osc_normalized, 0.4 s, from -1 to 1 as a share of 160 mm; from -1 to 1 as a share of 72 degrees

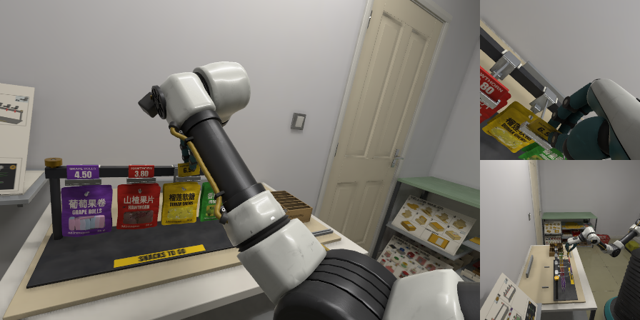R 646 -365 1088, 16 -25 -95, 89 -38 25, 0, tips 15 41 124, 24 54 125, 6 54 126, -10 43 56, -22 42 51. Base. Camera 280 -29 1230, 56 -80 -24, -79 -60 14

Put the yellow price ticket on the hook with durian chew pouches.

[0.024, 0.006, -0.016, 0.036, 0.059, -0.007, 1.00, 0.000, 0.000, 0.000, 0.000, 0.000, 0.000, 0.000, 0.000, 0.000, 0.000, 0.000, 0.000, 0.000, 0.000, 0.000, 0.000, 0.000, 0.000]
